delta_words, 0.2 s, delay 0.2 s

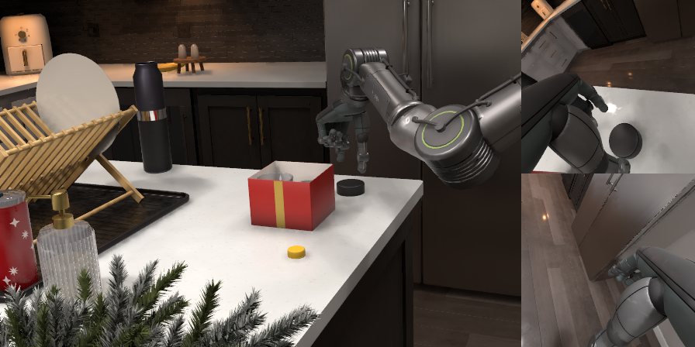R 1149 296 1815, 0 100 0, -34 0 94, 114, tips 18 -13 147, 25 124 148, 5 125 149, -15 125 145, -33 123 122. L 168 406 1458, 0 100 0, 35 0 -94, 56, tips 18 -5 148, 18 -105 149, 7 -52 89, -12 -48 79, -26 -47 71. Camera 479, -2 28 96, 100 7 0

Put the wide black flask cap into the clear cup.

R right 0 L left 4 down 13 near 2 tipaway 0 close 1t500500500i500500500m500500500r500500500l500500500
